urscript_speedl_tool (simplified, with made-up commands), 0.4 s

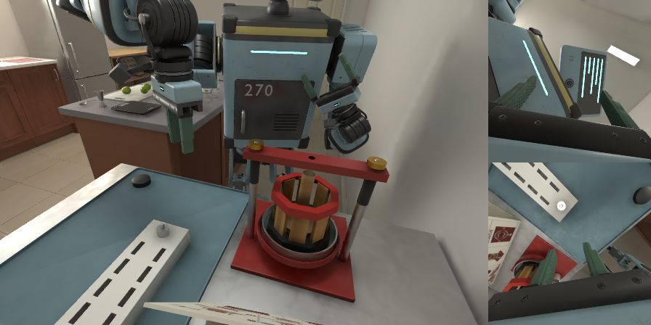R -119 207 435, 0 100 0, -61 0 79, 46. L 225 102 719, -59 -79 14, 63 -56 -54, 110. Base. Camera 1337, 2 50 87, 100 -3 0

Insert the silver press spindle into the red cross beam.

right: speedl(in_tool([0.032, -0.005, 0.050, 0.00, 0.00, -0.69]), a=5)
right: rq_move(147)
left: speedl(in_tool([0.000, 0.000, 0.000, 0.00, 0.00, 0.00]), a=5)
left: rq_move(0)
set_base([0.000, 0.000, 0.000])
